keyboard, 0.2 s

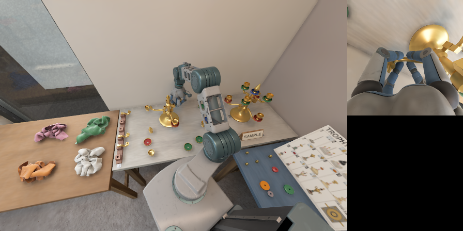R 29 669 666, -4 100 -4, -100 -4 -7, 17, tips 0 -18 156, 18 0 157, 0 18 157, -18 0 156. Base. Head -33 51. Camera 1550, 0 77 63, 100 0 0

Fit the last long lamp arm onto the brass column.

> f1 x15
